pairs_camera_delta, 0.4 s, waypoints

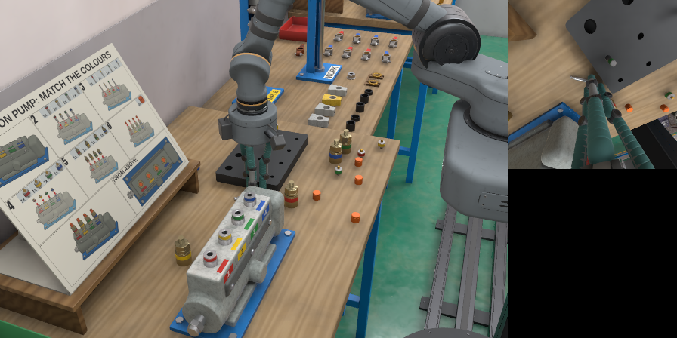R 4 40 1243, 3 83 56, 23 -55 80, 18. Base. Camera 1512, -3 -83 -56

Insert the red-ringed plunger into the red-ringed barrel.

position x=+1 y=+10 z=+7 rotation rx=+0.0 ry=-0.1 rz=+0.1
